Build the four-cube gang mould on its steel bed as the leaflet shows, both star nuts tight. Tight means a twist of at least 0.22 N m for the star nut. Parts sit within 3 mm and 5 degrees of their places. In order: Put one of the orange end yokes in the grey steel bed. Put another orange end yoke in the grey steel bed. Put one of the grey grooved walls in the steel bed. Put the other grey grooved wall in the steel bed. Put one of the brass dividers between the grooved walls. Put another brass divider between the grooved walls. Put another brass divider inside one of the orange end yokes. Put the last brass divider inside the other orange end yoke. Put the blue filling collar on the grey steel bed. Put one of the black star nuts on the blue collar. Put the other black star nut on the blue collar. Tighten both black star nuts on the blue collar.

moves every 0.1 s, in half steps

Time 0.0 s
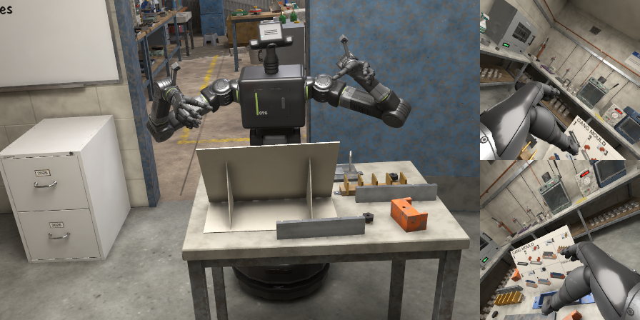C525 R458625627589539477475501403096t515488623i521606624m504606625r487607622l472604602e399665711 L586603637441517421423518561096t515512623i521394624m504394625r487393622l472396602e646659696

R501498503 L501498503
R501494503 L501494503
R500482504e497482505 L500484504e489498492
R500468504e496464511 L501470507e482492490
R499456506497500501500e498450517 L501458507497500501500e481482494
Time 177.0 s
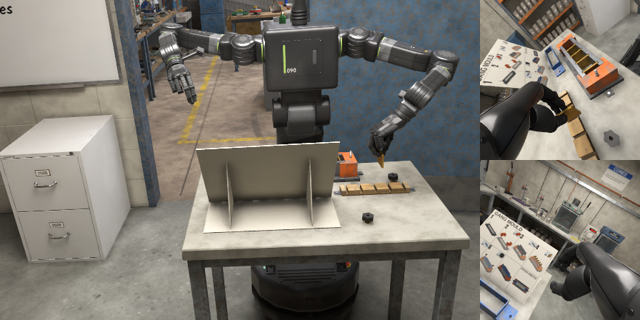C525 R450610620525589462514458410026t514526625i523568626m506567625r490540566l479539559e420572736 L604661606501600503600499499001t515460625i524444626m506444625r490458556l478459551e675606663

L401462535504500500500
L396476537504500502500
L393490537505500503500
L390496538506500501500e458512452
L390498538e451510448
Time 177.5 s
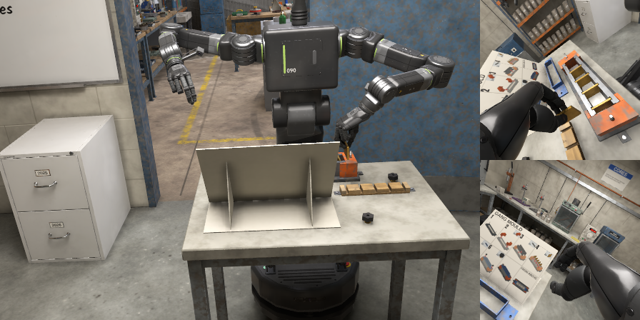C525 R450610620525589462514458410026t514526625i523568626m506567625r490540566l479539559e420572736 L577657616500600507600500499001t515460625i524444626m506444625r490458556l478459551e667608653

L390496538504500502500e443510446
L390498538504500502500
L390498538504500500500
L389498540504498500500
L392500539504498502500
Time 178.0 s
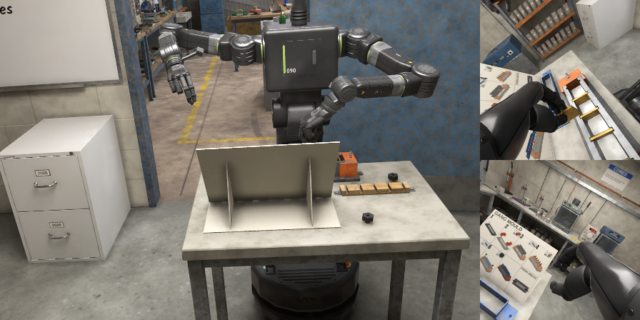C525 R449610620525589462514458410026t514526625i523568626m506567625r490540566l479539559e420572736 L548657626501599511600499499001t515460625i524444626m506444625r490458556l478459551e649612639

L392502539504500502500
L395504538504500502500e406512463
L404508534504500502500e412510470
L424514527
L448524520502500501500
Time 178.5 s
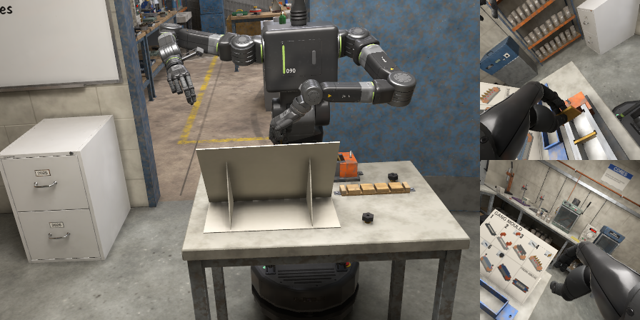C525 R449610620525589462514458410026t514526625i523568626m506567625r490540566l479539559e420572736 L523660635500599513600500499001t515460625i524444626m506444625r490458556l478459551e627615630

L475526509
L494524503
L502514501
Lt501484494r500499499
hold
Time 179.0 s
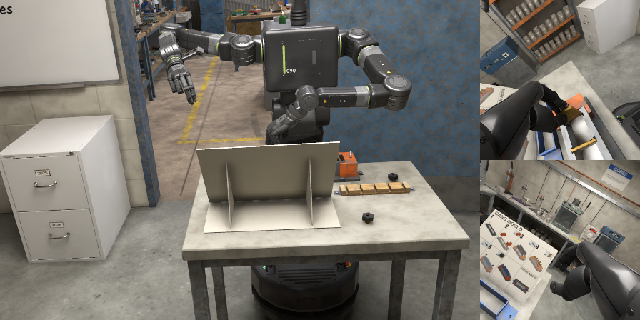C525 R450610620525589462514458410026t514526625i523568626m506567625r490540566l479539559e420572736 L521664636500599514600500499001t515460625i524444626m506444625r490457556l478459551e624619631

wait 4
L503496499
hold
hold
hold
L504502502501500503500
L504504502
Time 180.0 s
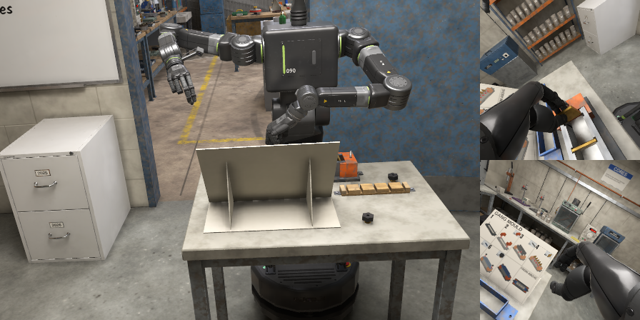C525 R449610620525589462514458410026t514526625i523568626m506567625r490540566l479539559e420572736 L521664636499599514600501499001t515460625i524444626m506444625r490457556l478459551e624619631

L504508505502500505500
L504508502
L504510502
L503508499
L501506498497500501500
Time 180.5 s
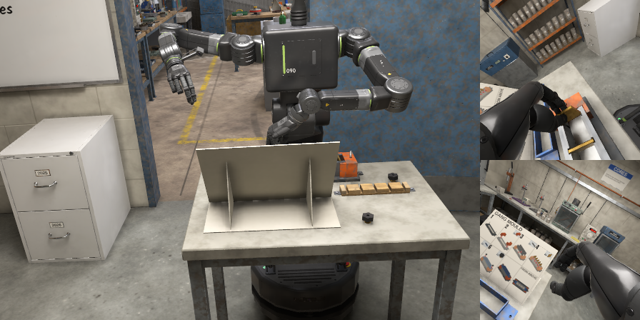C525 R449610620525589462514458410026t514526625i523568626m506567625r490540566l479539559e420572736 L522667636497599514600503499001t515460625i524444626m506444625r490457556l478459551e625621632

L501504498493500501500
L502502505486500501500
L503504511481500501500
L503504511484500500500
L502504508488500500500
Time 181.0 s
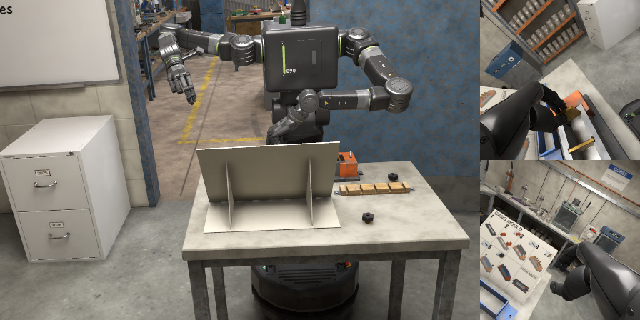C525 R449610620525589462514458410026t514526625i523568626m506567625r490540566l479539559e420572736 L522668637497600503600503499001t515460625i524444626m506444625r490457556l478459551e626622633

hold
L502500501
hold
hold
hold
L502504501
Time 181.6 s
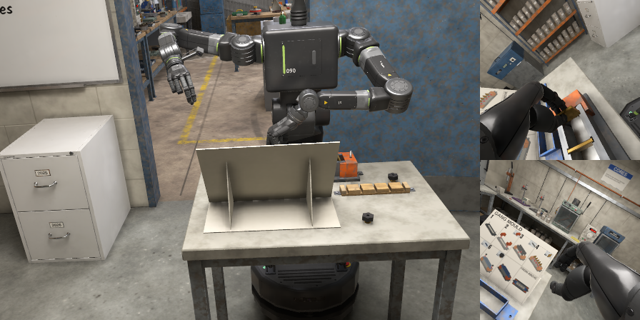C525 R449610620525589462514458410026t514526625i523568626m506567625r490540566l479539559e420572736 L522669637496600501600504499001t515460625i524444626m506444625r490457556l478459551e626622633

L502510501
L503520499498498504500
L503526499497498510500
L505530498500500521500
L507530499501500528500
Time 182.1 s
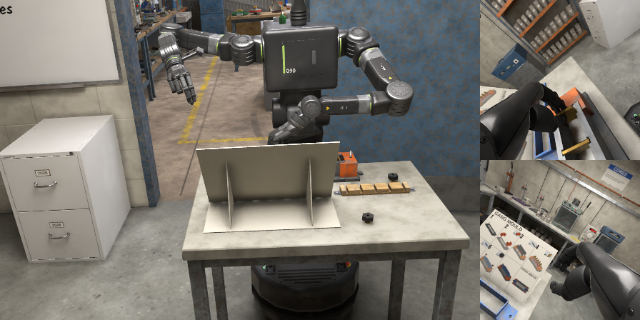C525 R449610620525589462514458410026t514526625i523568626m506567625r490540566l479539559e420572736 L522674637490599500599510499001t515460625i524444626m506444625r490457556l478459551e629627636

L507526499500500525500
L506520501499500518500
L503514499499500511500
L503510499
hold
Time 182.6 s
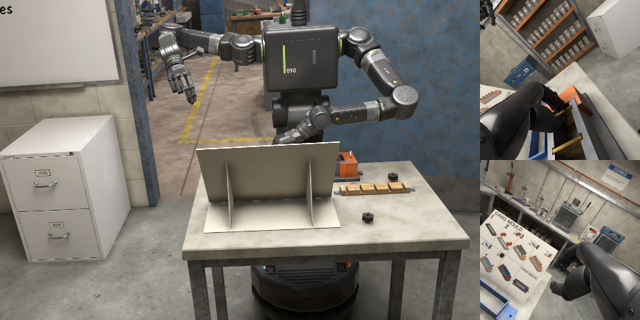C525 R450610620525589462514458410026t514526625i523568626m506567625r490540566l479539559e420572736 L522678637475597499597525499001t515460624i524444626m506444625r490457556l478459551e635631641

hold
L501510498t501492497i499504498m500504498
Lt500499500i500499500m500499500
Lt500501500
Lt500501500i500498500m500498500
L503506499t500502499i500498500m500497500
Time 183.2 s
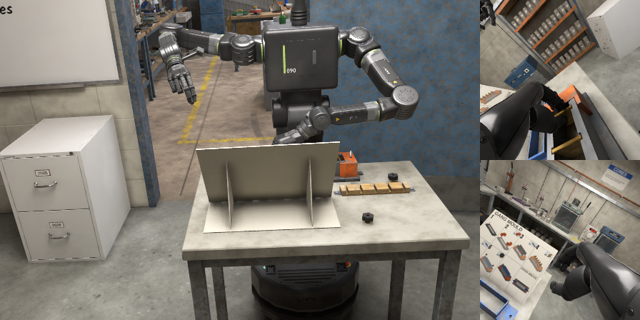C525 R450610620525589462514458410026t514526625i523568626m506567625r490540566l479539559e420572736 L522679637475597499597525499004t514462625i524442626m506444625r490457556l478459551e635632642

L503506499502500496500t500502500i500497500m500495501
Lt500506500i500497500m500492501r500501504l500500502
Lt500504500i500499500m500492501r500501503l500501503
Li500499500m500491502r500502506l501502506
Lm500491502r500501504
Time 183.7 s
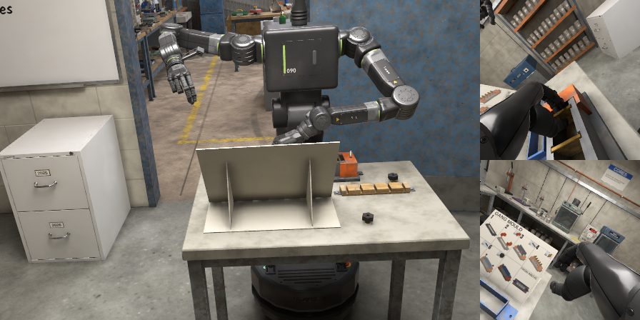C525 R450610620525589462514458410026t514526625i523568626m506567625r490540566l479539559e420572736 L522679637476597500597524499011t514467624i524439626m506442623r490459560l478460555e635632642

Lm500490503l500500503
Lm500490503r500500502l500500502
L500502500m500489504r500500502
L501502498m500488504r500500502
L501500498r500500502l501500501
L498494499m500488504
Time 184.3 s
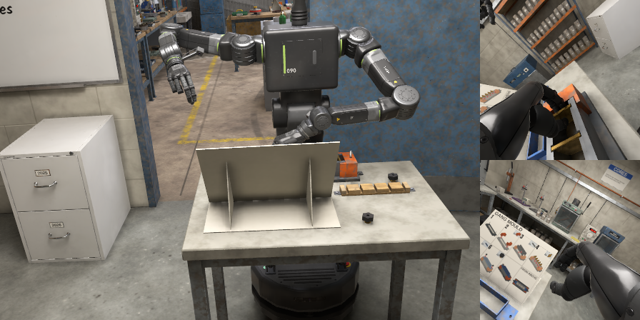C525 R450610620525589462514458410026t514526625i523568626m506567625r490540566l479539559e420572736 L523679637476597500597524499013t514467624i524439626m506439624r490459565l479461559e635631642

L498478499t501505500i500496500m500483503
L498454499m500483503
L500440500t500504500
L503442499m500504499e501470482
L504460500m500511498e500476487
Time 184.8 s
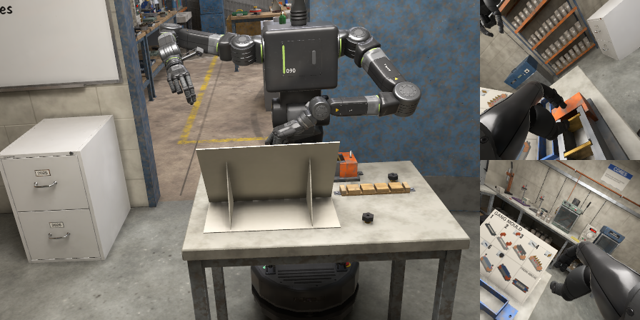C525 R449610620526589462514458410026t514526625i523568626m506567625r490540566l479539559e420572736 L522669637476597500597524499028t515472624i524435626m506423627r490459565l479461559e635627639

L503480499m500511498
hold
hold
hold
hold
B498496500
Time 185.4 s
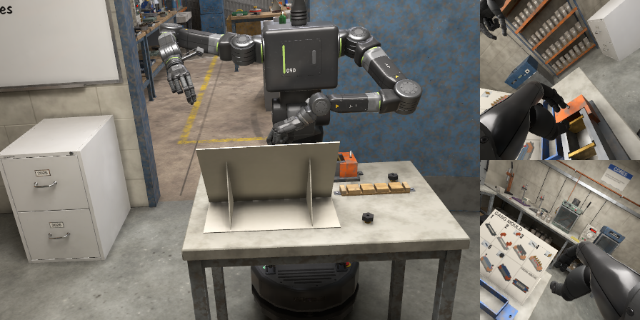C525 R449610620525589462514458410026t514526625i523568626m506567625r490540566l479539559e420572736 L522666637477597500597523499023t515472624i524435626m506434625r490459565l479461559e635625638

B495489500
B491480500
B488471500
B485463500
B482457500
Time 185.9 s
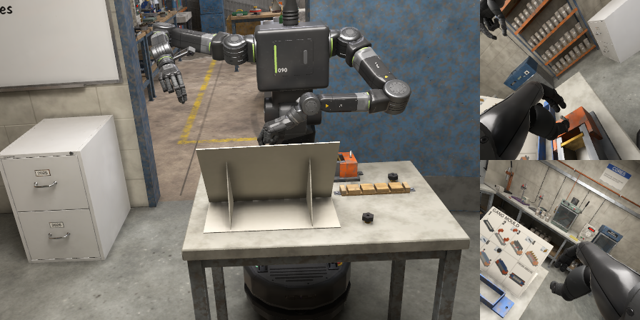C525 R439610625525589462514458410026t514526625i523568626m506567625r490540566l479539559e409572741 L512666642476597500597524499023t515472624i524435626m506434625r490459565l479461559e624625643

B479451500
B477446500
B476443499
B475442499
B474439500
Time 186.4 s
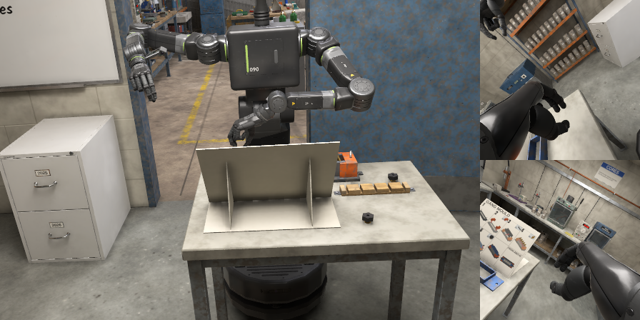C525 R410610638525589462514458410026t514526625i523568626m506567625r490540566l479539559e381572753 L483666655477597500597523499023t515472624i524435626m506434625r490459565l479461559e596625655

B474438500
B475440500
B476443500
B478447500
B479451500
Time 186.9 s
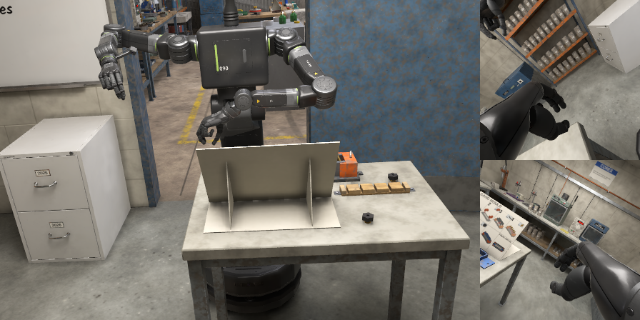C525 R380610651526589462514458410026t514526625i523568626m506567625r490540566l479539559e351572767 L453666668477597500597523499023t515472624i524435626m506434625r490459565l479461559e566625669

B481457500
B484464500
B488472499
B492480500
B495488500
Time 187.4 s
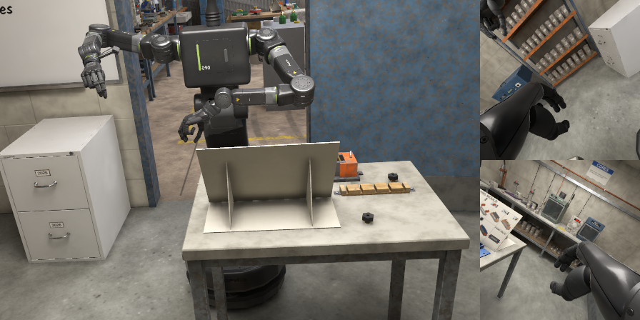C525 R362610660525589462514458410026t514526625i523568626m506567625r490540566l479539559e334572775 L435666677477597500597523499023t515472624i524435626m506434625r490459565l479461559e549625677

hold
hold
hold
hold
hold
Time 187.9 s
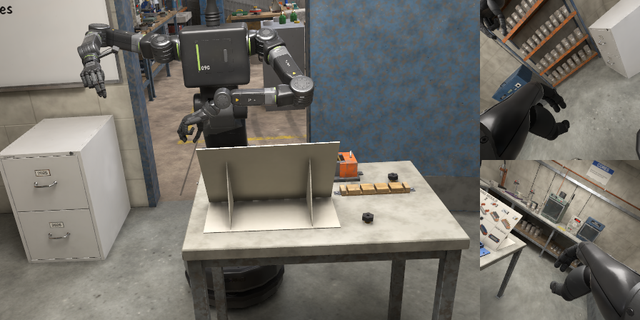C525 R362610659525589462514458410026t514526625i523568626m506567625r490540566l479539559e333572775 L435666677476597500597524499023t515472624i524435626m506434625r490459565l479461559e548625677

hold
hold
hold
hold
hold
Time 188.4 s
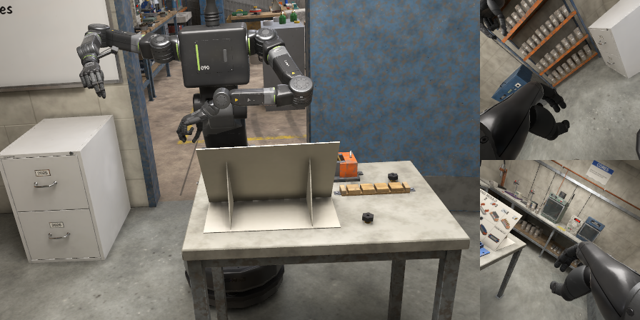C525 R362610660525589462514458410026t514526625i523568626m506567625r490540566l479539559e332572775 L435666677477597500597523499023t515472624i524435626m506434625r490459565l479461559e548625677

L508500493498496499500t500502500i500498500m500498500
L516502484496490498500t500507500i500492500m500493500
L529504472493480496500t500513500i500487500m500487500
L541506463490472497500t500516500i500484500m500484500
L548508453488468493500t500517500i500483500m500483500
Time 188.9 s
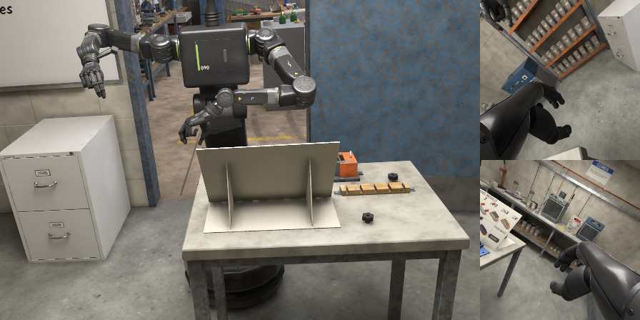C525 R362610659525589462514458410026t514526625i523568626m506567625r490540566l479539559e332572775 L440667671479598493597522510048t515484625i524421626m506421625r490459565l479461559e552627680

L549508452488466493500t500513500i500487500m500487500
L550508450487464491500
L550510450487464491500
L548510449490464490500
L549510447490464490500
